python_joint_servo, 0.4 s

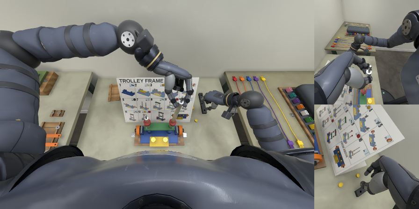R joints -15 42 6 128 56 -72 -19, 380 -271 143, 0 1 -100, 77 64 0, 9, tips 15 30 124, 15 64 125, 6 44 75, -10 40 66, -21 39 60. L joints 90 30 -85 121 120 -48 21, 273 -74 391, -65 -17 -74, -26 96 1, 9, tips 15 -33 124, 24 -57 125, 6 -58 125, -10 -42 56, -22 -41 51. Torso joints 720. Base. Head 0 63. Camera 113 0 691, 45 0 -89, 0 -100 0
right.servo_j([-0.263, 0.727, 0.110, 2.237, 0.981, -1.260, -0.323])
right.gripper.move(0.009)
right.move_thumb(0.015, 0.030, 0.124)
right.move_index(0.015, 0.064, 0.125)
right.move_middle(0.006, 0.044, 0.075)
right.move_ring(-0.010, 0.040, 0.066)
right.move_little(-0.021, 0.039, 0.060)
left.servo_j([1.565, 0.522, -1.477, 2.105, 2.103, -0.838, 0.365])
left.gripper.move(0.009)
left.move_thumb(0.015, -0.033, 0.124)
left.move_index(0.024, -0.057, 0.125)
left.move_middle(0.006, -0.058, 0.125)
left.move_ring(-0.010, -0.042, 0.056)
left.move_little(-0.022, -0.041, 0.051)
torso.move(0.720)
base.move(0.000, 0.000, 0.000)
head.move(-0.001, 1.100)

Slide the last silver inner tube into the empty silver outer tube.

right.gripper.move(0.008)
right.move_thumb(0.015, 0.031, 0.125)
right.move_index(0.015, 0.064, 0.126)
right.move_middle(0.006, 0.044, 0.074)
left.servo_j([1.509, 0.524, -1.517, 2.108, 2.044, -0.810, 0.339])
left.gripper.move(0.000)
left.move_thumb(0.018, -0.048, 0.120)
left.move_index(0.022, -0.049, 0.123)
left.move_middle(0.005, -0.052, 0.122)
left.move_ring(-0.010, -0.043, 0.056)
left.move_little(-0.021, -0.042, 0.051)
